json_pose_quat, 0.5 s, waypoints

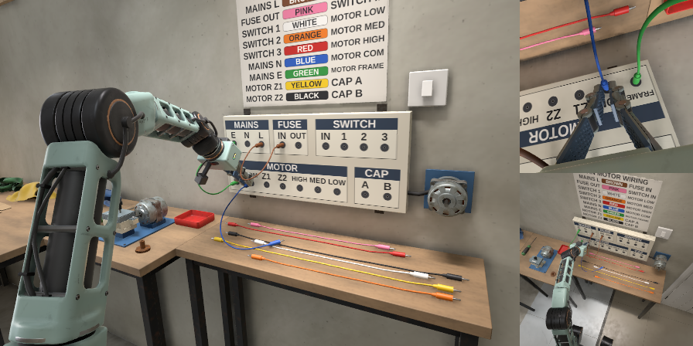R 723 188 160, 77 1 -64, -2 100 0, 11. Base. Camera -86 -352 412, 83 50 -23, 50 -86 -6
{"arm": {"position": [0.723, 0.188, 0.160], "rotation": [0.423, -0.008, 0.906, 0.001], "gripper": 0.011}, "base": [0.000, 0.000, 0.000]}

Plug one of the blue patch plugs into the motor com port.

{"arm": {"position": [0.744, 0.188, 0.159], "rotation": [0.435, -0.007, 0.901, 0.001], "gripper": 0.000}}
